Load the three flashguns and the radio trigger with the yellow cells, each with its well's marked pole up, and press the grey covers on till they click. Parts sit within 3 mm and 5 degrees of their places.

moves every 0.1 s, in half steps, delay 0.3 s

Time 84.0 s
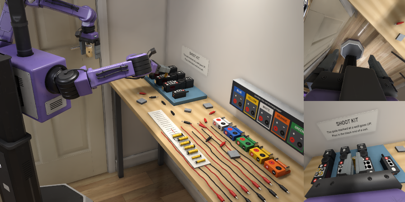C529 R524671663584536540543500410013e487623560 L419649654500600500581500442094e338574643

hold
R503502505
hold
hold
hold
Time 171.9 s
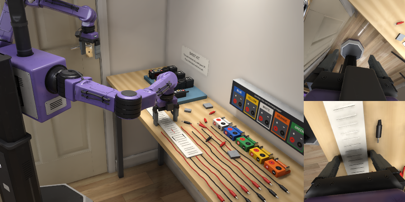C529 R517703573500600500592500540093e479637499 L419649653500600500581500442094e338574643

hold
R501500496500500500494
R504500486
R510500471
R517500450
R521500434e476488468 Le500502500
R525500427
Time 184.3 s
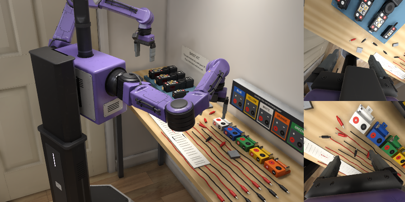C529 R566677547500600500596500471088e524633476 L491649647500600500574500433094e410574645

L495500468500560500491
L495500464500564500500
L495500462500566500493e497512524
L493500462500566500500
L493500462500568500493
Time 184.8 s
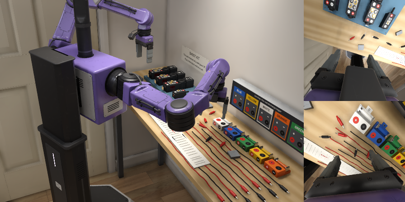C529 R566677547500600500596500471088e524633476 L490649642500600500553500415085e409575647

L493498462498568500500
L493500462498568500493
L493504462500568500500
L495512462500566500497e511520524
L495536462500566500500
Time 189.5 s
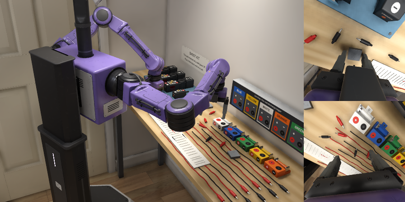C529 R566677547500600500596500471088e524633476 L504700618500600500564500423049e441594639

L500502500500500500490
L500502500500500500490
L500498500500500500490
L500480500
L500456500
L500418504500502498500
L500392514500506498500e453456518
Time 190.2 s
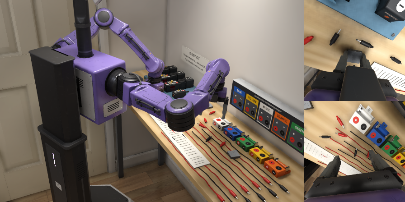C529 R566677547500600500596500471088e524633476 L504702618500600500564500423040e442596640

L500388548500508498500
L503402584498512498500
L506434624498512496500
L507464650498514496500
L506486666498514496500e461530583
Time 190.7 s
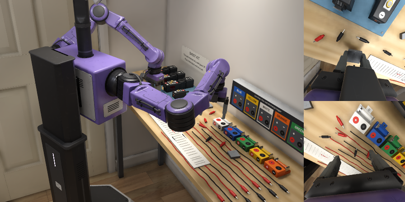C529 R566677547500600500596500471088e524633476 L504688620501600500562499422040e436589642

L506496672498514494500e465540583
L504500674500514494500e467546577
L504502674500514494500e474550569
L504502672500512494500e480554559
L506502670500512494500e488560554
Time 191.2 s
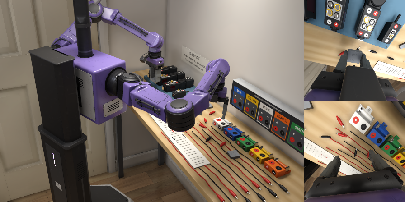C529 R566677547500600500596500471088e524633476 L506679647504600498555496416040e427591657

L507510662500512494500
L505516646502512494500
L502522608502510496500
L502522568
L501516532
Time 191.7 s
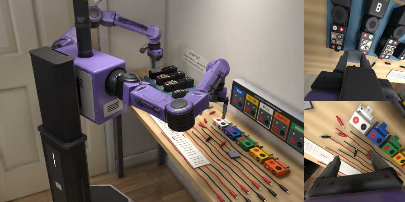C529 R566677547500600500596500471088e524633476 L507680680508600496547493412040e423602669

hold
hold
hold
L500504500
L500510500
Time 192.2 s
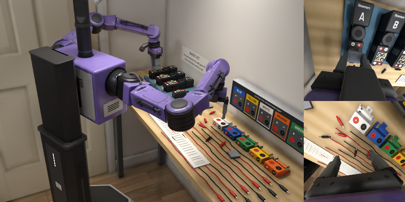C529 R566677547500600500596500471088e524633476 L507683695509600497543493410040e424609672

L500512500
L502510500
L504506498
L508504496
hold
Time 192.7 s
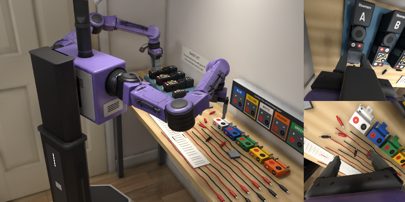C529 R566677547500600500596500471088e524633476 L507685695509600497543493410040e425610672

L504502498500500502500
L502504500502500508500
L500506500506500514500
L500506500506500514500
L500504500506500510500
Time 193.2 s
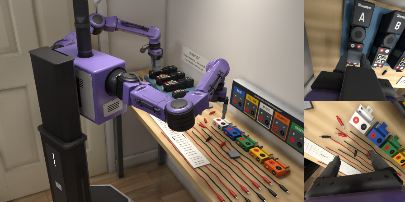C529 R566677547500600500596500471088e524633476 L508685695508600497543494410040e426611672

hold
hold
L500502500500500502500
hold
hold
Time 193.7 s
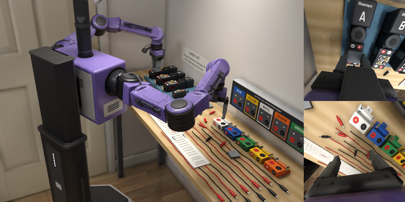C529 R566677547500600500596500471088e524633476 L508686695501600500543500410040e430612669

hold
L500510500
L500520500
L500526500
L500534500
hold
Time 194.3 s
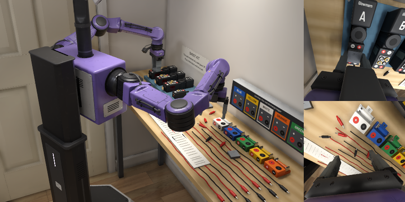C529 R566677547500600500596500471088e524633476 L508686695500600500543500410040e430612669

L500532500
L500520500
L500508500
L500502500
L500500500
L500498500
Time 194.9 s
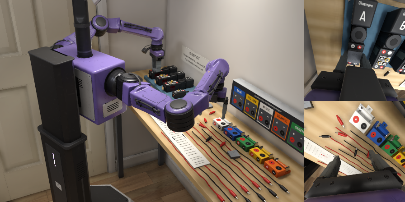C529 R566676547500600500596500471088e524633476 L508686695501600501543500410040e431612669

hold
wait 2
R506500486500512500500 L500498500500500500515
R515500466500526500493 L500496500
R532500435500550500500 L500484500
R545500409500568500489 L500466500
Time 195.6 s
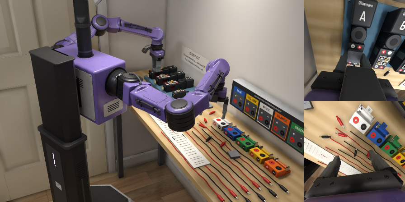C529 R566677547500600500596500471088e524633476 L508686695500600500543500410040e430612669

R556500392500582500500 L500428500e494480496
R558502382500586500491 L500390498e492468490
R558512380500588500500 L498354498e495458484
R558530382500588500500 L496332498
R549568398498586500500 L490326494
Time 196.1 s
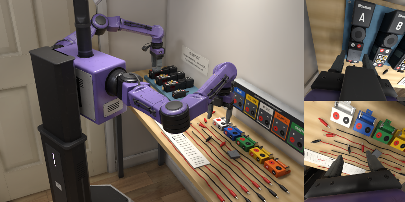C529 R573677536500600500581500442070e518633473 L508682695500600500543500410055e430610668

R539602417498580500500 L482334489
R524608449498560498500 L469364483
R511590474498538498500 L457400479
R502556492 L447440474
L441470474e432458512
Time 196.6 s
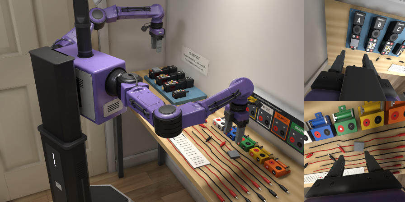C529 R583685514499600500536501407061e513636469 L507651694501600501544500410055e428601664

Re500496500 L441488472e429464516
L441496470
L443500470
L441500470
R500500500 L441500470
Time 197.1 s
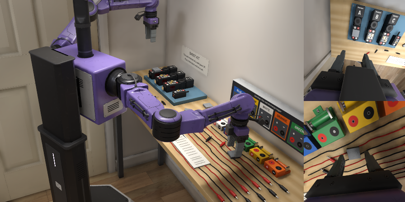C529 R585696511500600500519500402061e512639469 L498638689501600501543500410055e418591663

L441500470
L443500470
L443500470
L447500472e446492504
L455500476
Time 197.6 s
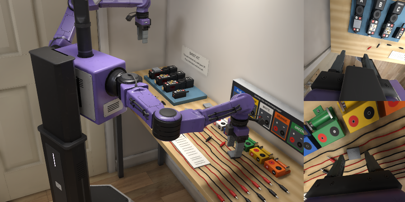C529 R585697511500600500520500402061e512638469 L486638684501600501543500410055e404585665

L467500483
L478500489
hold
hold
hold
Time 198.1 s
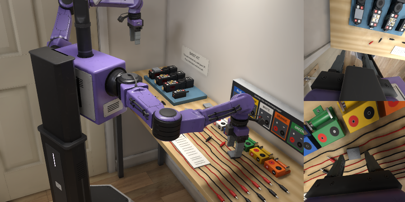C529 R585696511500600500520500402061e512638469 L477638678501600501543500410055e393583665

hold
R502516502502500500491
R502530502502500500488
R502536502
R502530502500498500500
R500520502
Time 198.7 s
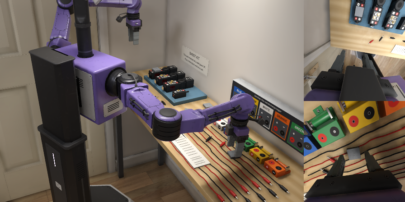C529 R585697511500600500520500402061e512638469 L475638678500600500543500410055e392583665

R500510500500500500460
R498504500500500500460
R500502500500500500490
R500502500500500500490
R500500500500500500490
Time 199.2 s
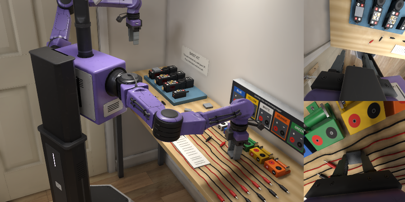C529 R585702511500600500520500402040e513639469 L475638678500600500543500410055e392583665

R500490500
R500474500
R500450502
R498430504
R491414516500498500500
R485410530
R474416557500496498500
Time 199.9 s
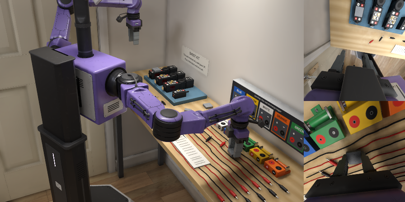C529 R585698511500600500520500402040e513639469 L475638678500600500543500410055e392583665

R465430587498494498500
R452450618498492498500
R441470642
R433486660500494498500
R428494668500494498500
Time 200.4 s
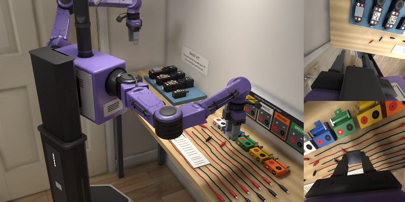C529 R581682521501600500522500403040e514636470 L475638678500600500543500410055e392583665

R426498674500492498500
R426500676500492498500
R426500676500492498500
R426500676500494498500
R426500676500494498500e590490635
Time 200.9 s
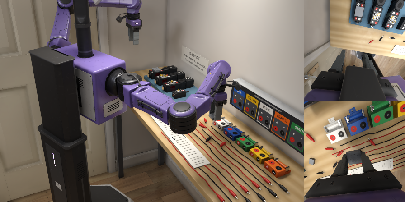C529 R568679552503600499527498404040e526637478 L475638678500600501543500410055e392583665

R426500678500494498500e583494653
R424502678500492498500e570500666
R424502680500492498500
R424502678502492498500
R424500678502494496500
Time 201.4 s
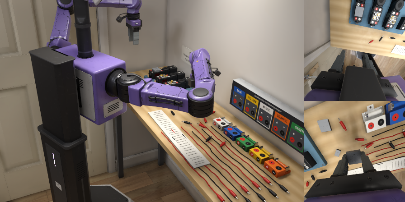C529 R554679586505600497531496405040e544635501 L475638678500600501543500410055e392583665

R424500678502494496500
R426500680500494496500
R426500680500492498500
R426502678500492498500
R426502676500492498500
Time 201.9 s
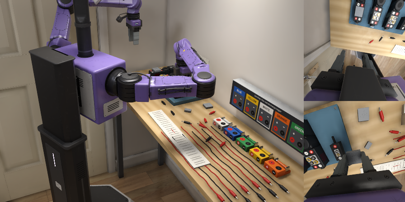C529 R540679620506600497536495407040e551634536 L475638678500600500543500410055e392583665

R428502672502494496500
R435506658502494496500
R443510638502494496500
R456514609
R469516581502496498500
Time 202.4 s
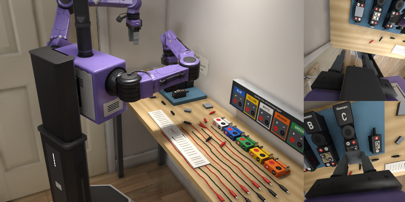C529 R525679654508600496540493409040e541632571 L475638678500600500543500410055e392583665

R482514551
R491512528
hold
hold
R502500502
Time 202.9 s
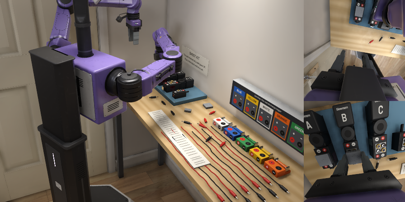C529 R518682673509600497542493410040e523632591 L475638678500600500543500410055e392583665

hold
hold
hold
R500508500
R502514500
R502518500
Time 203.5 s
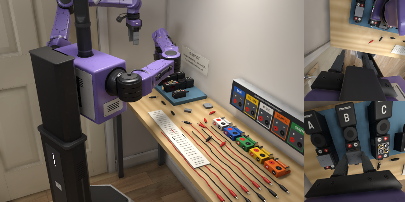C529 R517682674509600497542493410040e522632592 L475638678500600500543500410055e392583665

R502514500
R504508498
R506504496
R508502496
R506502498500498502500
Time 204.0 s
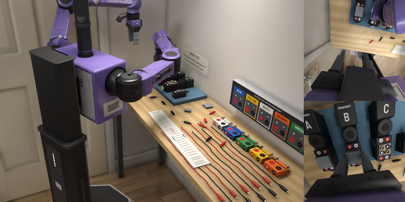C529 R518685674509600497543493410040e522633592 L475638678500600500543500410055e392583665

R504504500502500508500
R502506500506500514500
R500506502505500516500
R500504502506500512500
hold
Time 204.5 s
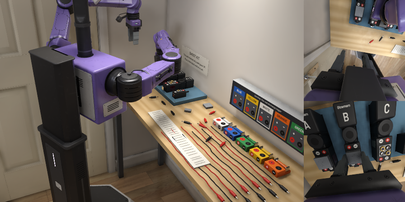C529 R518685673507600497543495410040e523634591 L475638678500600500543500410055e392583665

R500502500
hold
hold
hold
R500510500
R500520500
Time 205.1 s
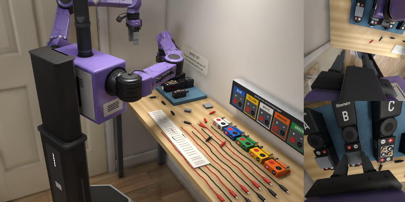C529 R518686673500600500543500410040e525636590 L475638678500600500543500410055e392583665

R500526500
R500532500
R500534500
R500532500
R500520500
R500508500
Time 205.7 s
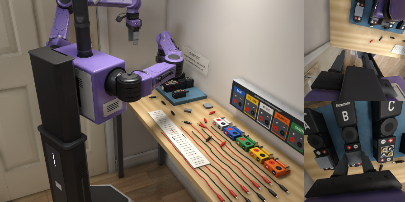C529 R518686673500600501543501410040e525636590 L475638677501600501543500410055e392583665

R500502500
R500500500
R500498500
hold
hold
hold
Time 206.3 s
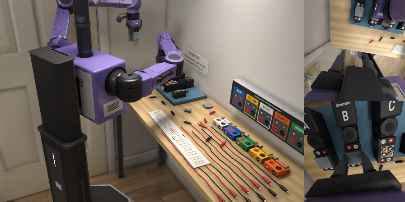C529 R518686673500600501543501410040e525636590 L475638678500600500543500410055e392583665

hold
R500498500500500500515
Re498506504
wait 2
R500496500500498500500
R500490500500496500500
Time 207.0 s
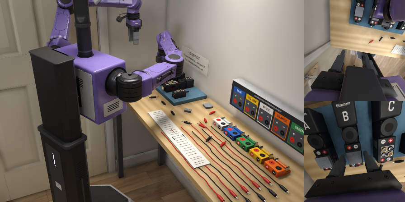C529 R518686674500600500543500410055e525636590 L475638678500600500543500410055e392583665

R502482496500480500500
R506472492500454500500
R517468483500424500500
R529470469498396500500
R544478453498378500500
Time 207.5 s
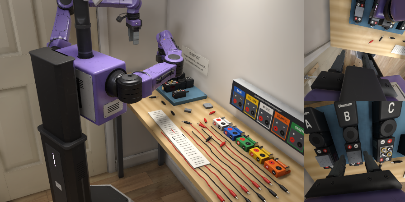C529 R518684673500600500548500412055e525636590 L475638678500600500543500410055e392584665

R556486440498366500500
R564492430500362502500
R569496424500360502500
R571500422500360502503
R573500422498360500500
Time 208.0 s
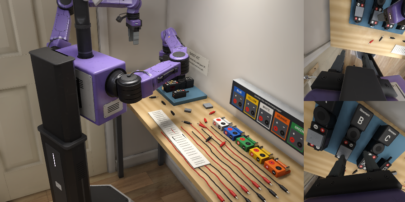C529 R525680666501600500594499466055e531631584 L475638678500600500543500410055e392584665

R573500422498360500504e545488421
R573500422498360500500
R571500420498360500500
R571502420500360500500
R571500422500364500500
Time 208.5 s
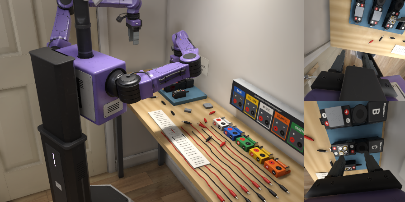C529 R539679651500600500582500557059e541627569 L475638678500600500543500410055e392584665

R573498422500366500500
R573500422498384500500
R573500422498410500500
R571504422498442500500
R571510422498468500500
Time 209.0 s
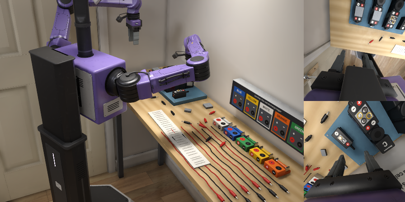C529 R553679636500600501505499600059e548624553 L475638678500600500543500410055e392583665

R569522424
R564538430e508526444
R556554440e508534454
R544566453500500500500e505532464
R529566469e505530480
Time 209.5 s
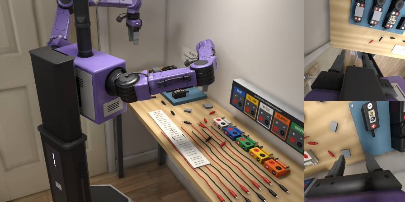C529 R567681621500600500471500596059e550623540 L475638678500600500543500410055e392583665

R517562483
R506550490
R502534496
hold
R500508500
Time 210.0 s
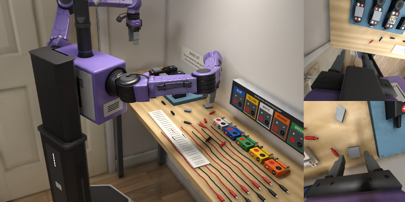C529 R574693613500600500471500596059e551629533 L475638678500600500543500410055e392583665

hold
hold
hold
R500514502500500500493
R500528502500500500490
R500536502
